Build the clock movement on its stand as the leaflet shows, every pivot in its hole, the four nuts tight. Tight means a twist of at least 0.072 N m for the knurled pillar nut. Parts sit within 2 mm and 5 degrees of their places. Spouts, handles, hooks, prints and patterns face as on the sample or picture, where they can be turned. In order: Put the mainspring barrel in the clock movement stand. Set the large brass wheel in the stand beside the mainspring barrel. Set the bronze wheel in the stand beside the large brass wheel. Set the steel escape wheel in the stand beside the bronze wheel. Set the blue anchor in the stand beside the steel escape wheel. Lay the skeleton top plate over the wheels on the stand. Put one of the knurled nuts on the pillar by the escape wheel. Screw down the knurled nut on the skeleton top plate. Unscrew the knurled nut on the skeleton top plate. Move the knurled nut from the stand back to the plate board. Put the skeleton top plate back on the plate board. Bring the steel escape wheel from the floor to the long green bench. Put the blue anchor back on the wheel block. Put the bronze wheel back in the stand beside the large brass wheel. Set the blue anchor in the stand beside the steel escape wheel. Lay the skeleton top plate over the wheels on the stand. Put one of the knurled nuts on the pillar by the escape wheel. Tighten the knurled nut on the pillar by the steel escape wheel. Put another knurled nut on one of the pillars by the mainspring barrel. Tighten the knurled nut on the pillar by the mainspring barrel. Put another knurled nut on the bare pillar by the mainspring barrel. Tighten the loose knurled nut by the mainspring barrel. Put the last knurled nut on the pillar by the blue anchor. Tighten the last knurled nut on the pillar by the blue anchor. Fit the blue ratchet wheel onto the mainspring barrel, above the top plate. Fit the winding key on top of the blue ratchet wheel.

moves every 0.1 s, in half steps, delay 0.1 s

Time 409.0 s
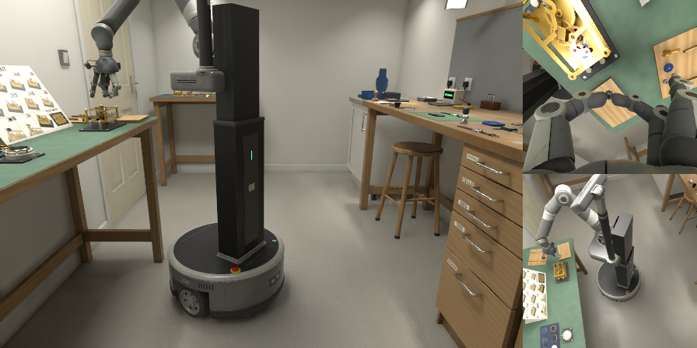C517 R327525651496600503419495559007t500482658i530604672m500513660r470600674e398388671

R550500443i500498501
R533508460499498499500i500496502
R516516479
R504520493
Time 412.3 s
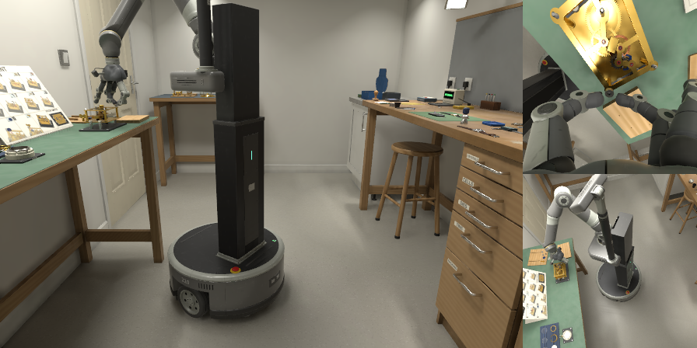C517 R337535644500600500418499557018t500478657i530623658m500519660r470621660e395389671

R473500487
R455500462r500503497
R475500460t500501500
R513502476i500501500
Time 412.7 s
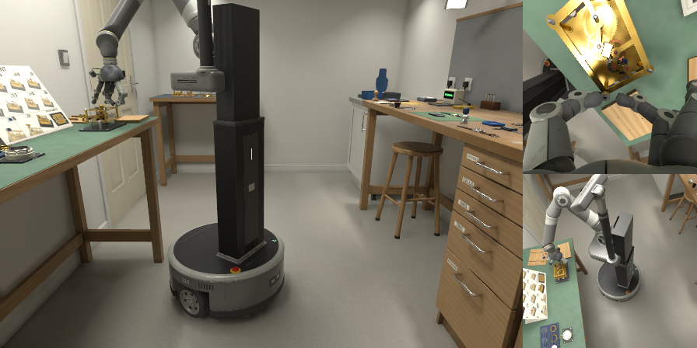C517 R332534640500600500418500557020t500476658i530624657m500519660r470620661e391392669

R548500506r500503497
R559498535r500503497
R526500539r500503497
R481502524m500496499r500507494
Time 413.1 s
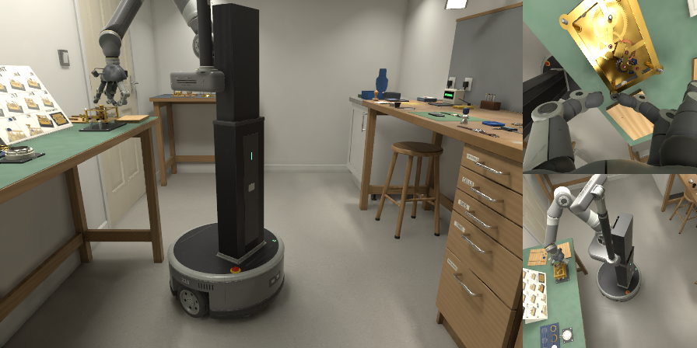C517 R341535643500600500418500557020t500478658i530625657m500522661r470618663e397388670

R449502494
R444500465r500508493
R477498461r500503497
R515502478t500504499e502496493
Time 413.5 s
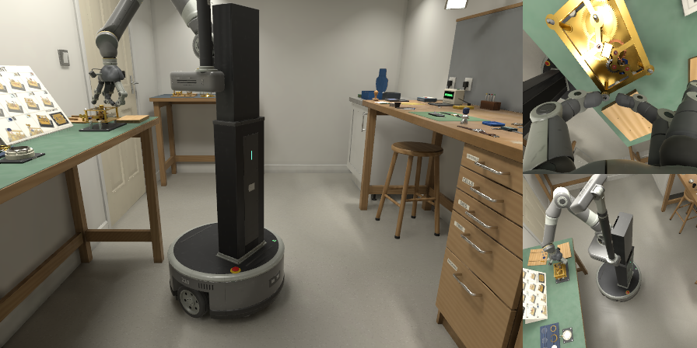C517 R332534640500600500418500557020t500476659i530625657m500519660r470625657e391392668

R547500508e525484503
R556498535t500501500e539480509
R526500539m500499500
R484502524m500497499
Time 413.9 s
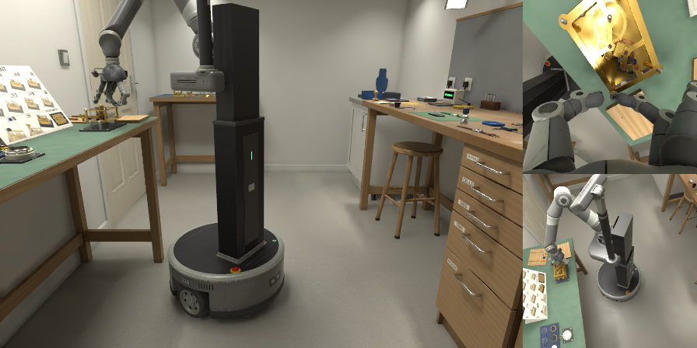C517 R341535643500600500418500557019t500478658i530625657m500521661r470625657e397389670

R449500494
R444500465
R475498460
R515502478
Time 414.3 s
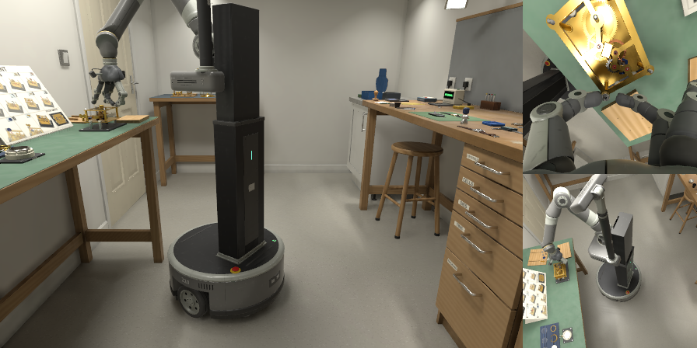C517 R332534640500600500418500557020t500476659i530625657m500520660r470625657e391392669

R548500506
R557498533
R526500539
R483502525
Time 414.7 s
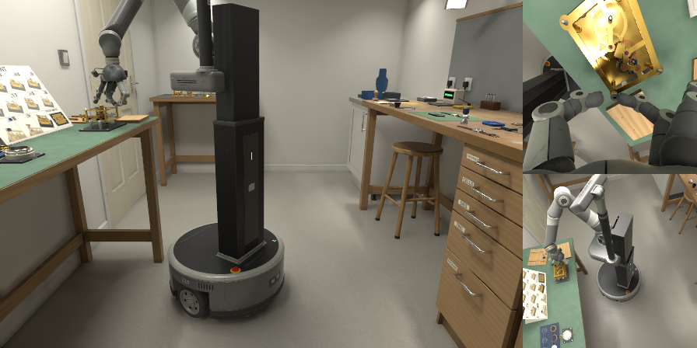C517 R341535643500600500418500557020t500478658i530625657m500522661r470625657e397388670

R451500495
R445500467
R477500461
R513502476t500503499e502498493
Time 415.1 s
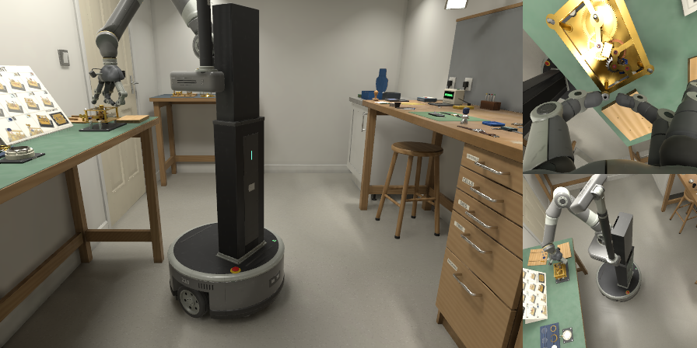C517 R332535640500600500418500557020t500476659i530625657m500520660r470625657e391392669

R545500506
R557498536
R526500539
R483502522
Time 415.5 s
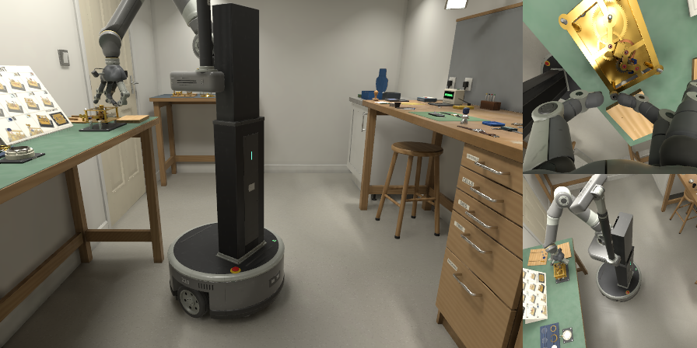C517 R341535643500600500418500557019t500478658i530625657m500521661r470625657e397388670

R449500494
R444500465
R477498461
R515502478
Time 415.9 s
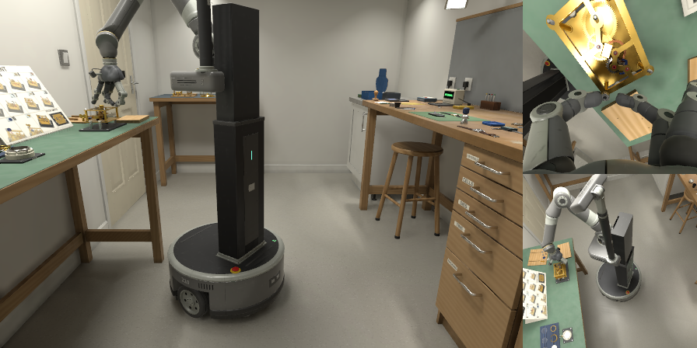C517 R332535640500600500418500557020t500476659i530625657m500520660r470625657e391392669

R548500506
R559498535
R526500539
R483502525
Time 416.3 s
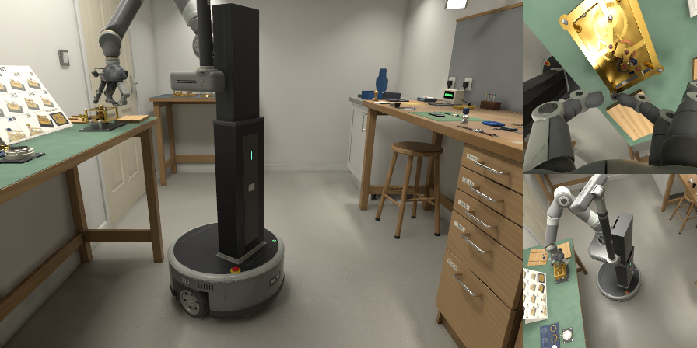C517 R341535643500600500418500557020t500478658i530625657m500521661r470625657e397388669

R449500494
R444500465
R475500460e476512493
R513502476
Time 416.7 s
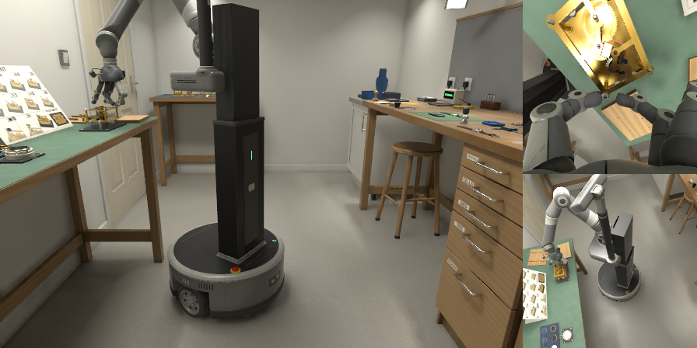C517 R332534640500600500418500557020t500476659i530625657m500520660r470625656e391392669

R547500508
R559498535
R525500537
R481502524
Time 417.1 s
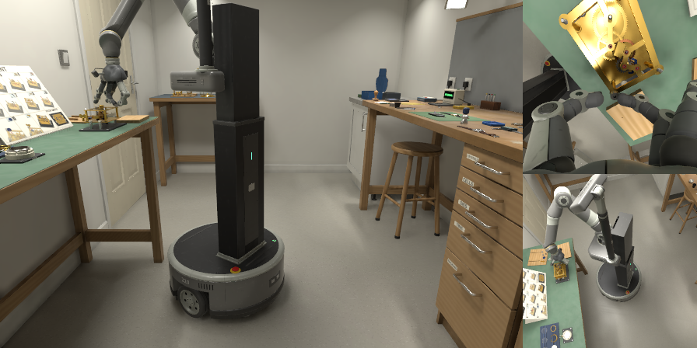C517 R341535643500600500418500557020t500478658i530625657m500521661r470625657e396388670

R451500495
R445500467
R474498461
R513502476
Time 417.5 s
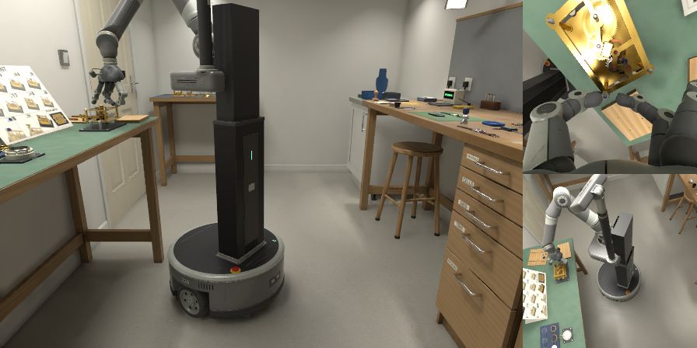C517 R332534640500600500418500557020t500476659i530625657m500520660r470625656e391392669

R547502505
R560498534
R542498532
R521502513
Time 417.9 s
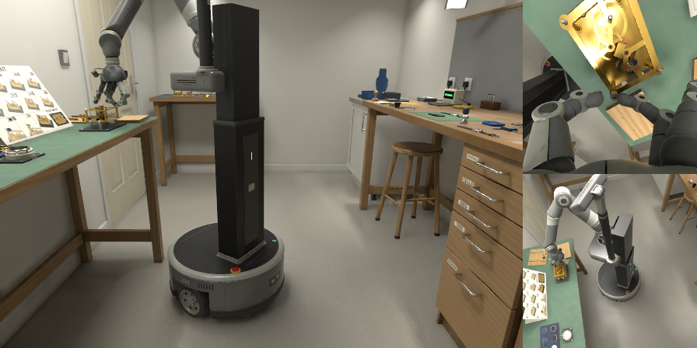C517 R341535643500600500418500557020t500478658i530625657m500522661r470625656e397388669

hold
hold
R477500508501502499500
R456500512
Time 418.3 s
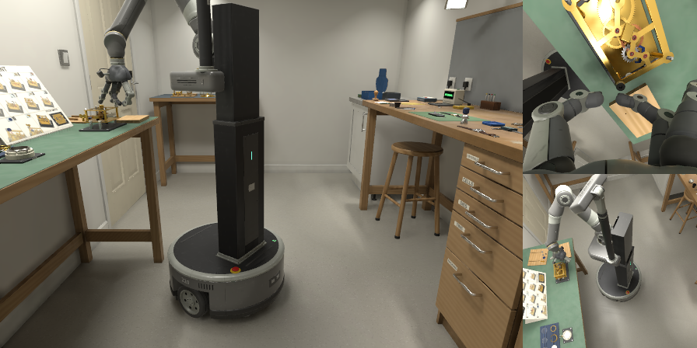C517 R342535644500600500418500557018t500478658i530625657m500520660r470625656e396388669

R445502489
R450500462e462524498
R481498463e483510491
R520502483500500500500
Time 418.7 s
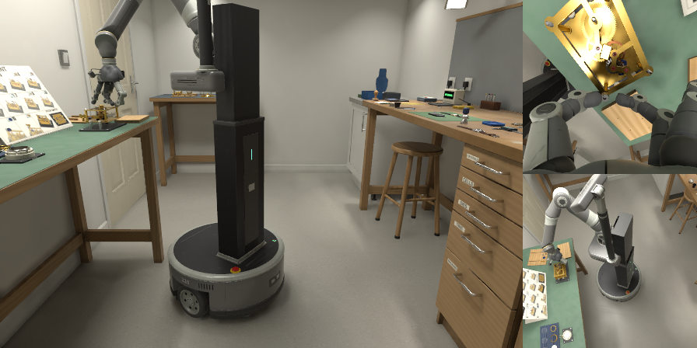C517 R332535640500600500418500558020t500476659i530625657m500520660r470625656e390392669

R552500514
R555498536
R518500536
R473502518
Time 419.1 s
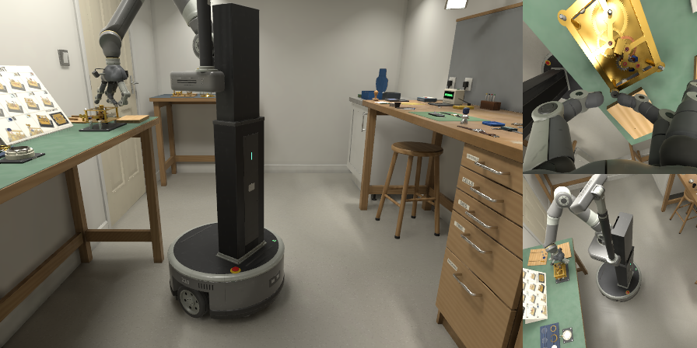C517 R341535644500600500418500558019t500478658i530625657m500521660r470625656e396389670

R446500488
R450500462
R481498463
R522504482
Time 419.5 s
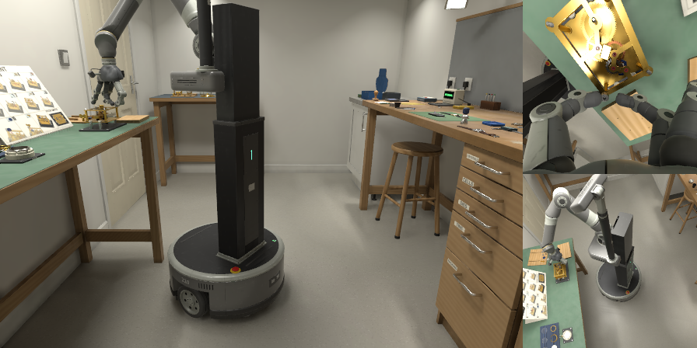C517 R332535640501600500418500558020t500476659i530625657m500520660r470625656e390392669

R551500512
R555498536
R518500536
R474502519
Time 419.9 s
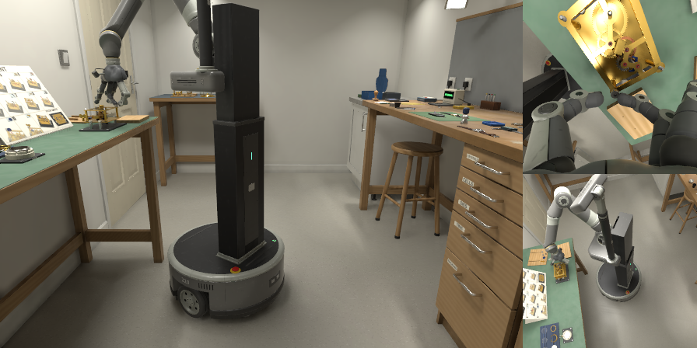C517 R341535644500600500418500558019t500478658i530625657m500521661r470625656e396389670

R446500488e467522509
R450500462
R481498463
R520502483
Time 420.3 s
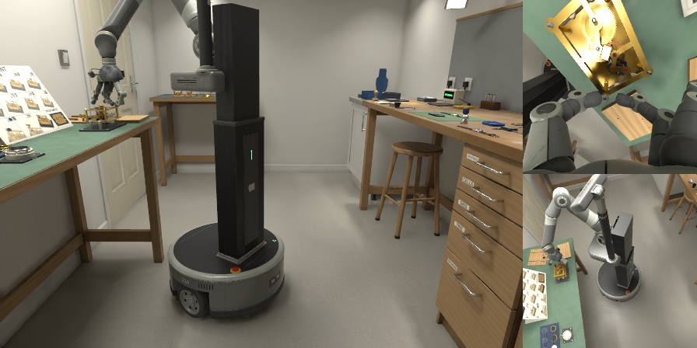C517 R332535640501600500418501558020t500476659i530625657m500520660r470625656e390392669

R551500512
R553498538
R518500536
R474502519
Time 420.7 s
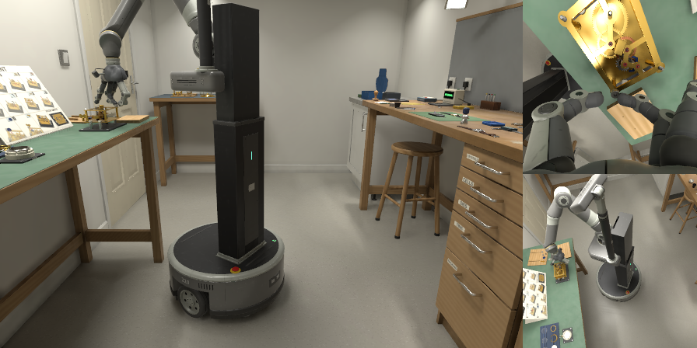C517 R341535644500600500418500558019t500478658i530625657m500521661r470625656e396389670

R446500488
R450500462
R481498463
R519502482
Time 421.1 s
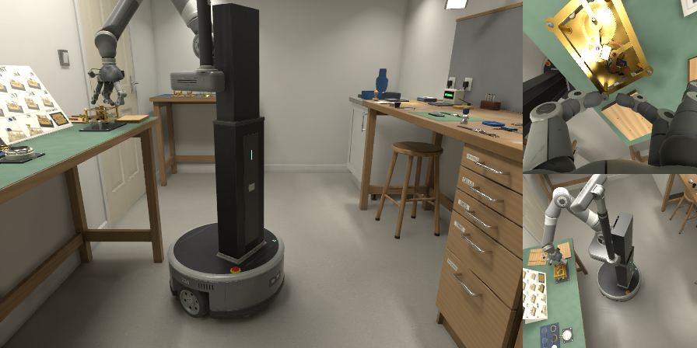C517 R332535640501600500418501558020t500476659i530625657m500520660r470625656e390392669

R551500512
R555498536
R518500536
R474502519e487512518
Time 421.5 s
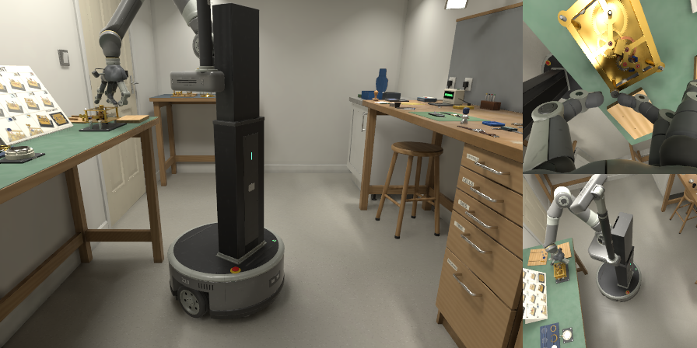C517 R341535644500600500418500558019t500478658i530625657m500521661r470625656e396389670

R446502488e467522509
R448500464
R481498463
R522502482
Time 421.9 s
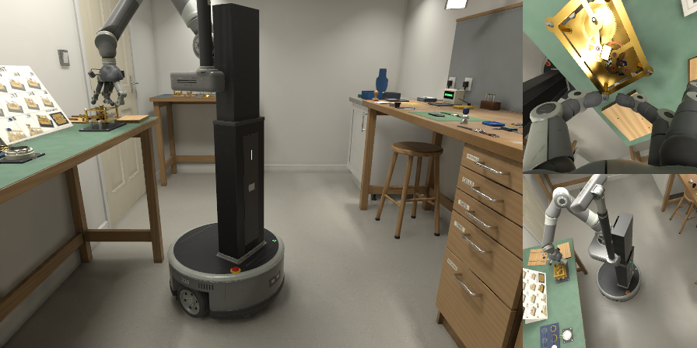C517 R332535640501600500418501558020t500476659i530625657m500520660r470625656e390392669

R551500512
R553498538
R518500536
R474502519
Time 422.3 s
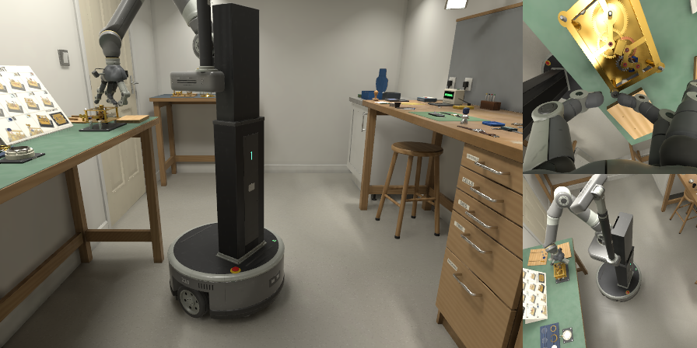C517 R341535644500600500418500558019t500478658i530625657m500521661r470625656e396389670

R446500488
R450500462
R481498463
R520502483
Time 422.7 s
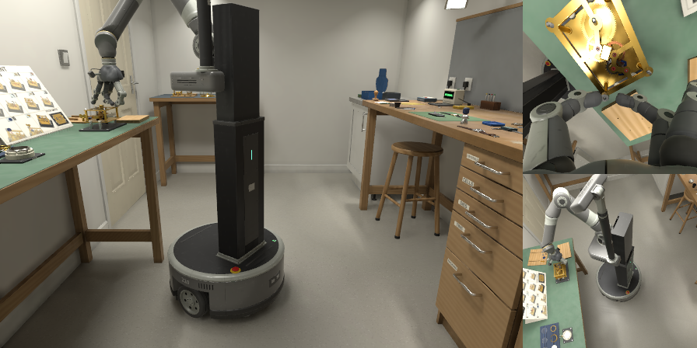C517 R332535640501600500418501558020t500476659i530625657m500520660r470625656e390392669

R551500512
R555498536e537480515
R518500536
R474502519
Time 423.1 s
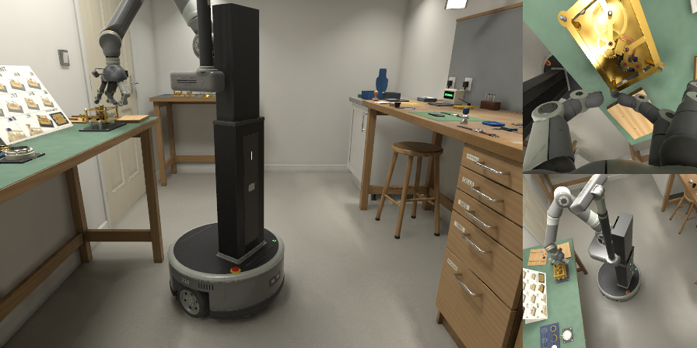C517 R341535644500600500418500558019t500478658i530625657m500521661r470625656e396389670

R446502488
R450502462
R479498461
R519502482t500504499
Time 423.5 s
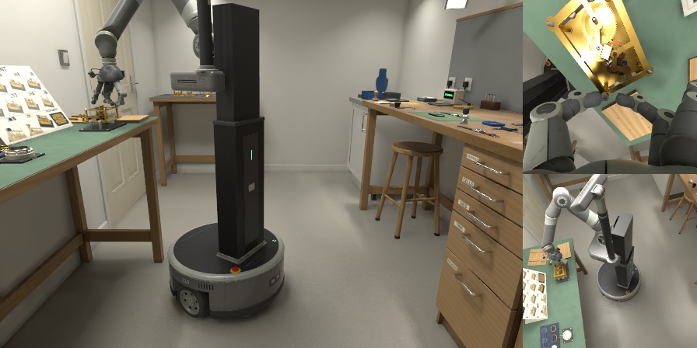C517 R332535640501600500418501558020t500476659i530625657m500520660r470625656e390392669

R551500512t500502499
R556498538
R523500536
R486502520
